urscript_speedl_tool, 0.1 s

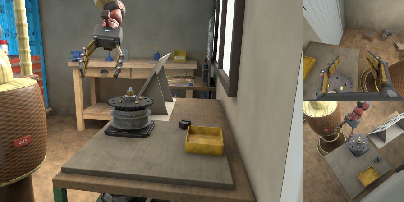R -160 104 780, -8 70 -71, -100 -10 2, 89. Base. Camera 353, 0 25 97, 100 0 0

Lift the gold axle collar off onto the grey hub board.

speedl(in_tool([-0.088, -0.130, -0.115, 0.81, -0.30, -0.95]), a=5)
rq_move(160)
set_base([0.000, 0.000, 0.00])
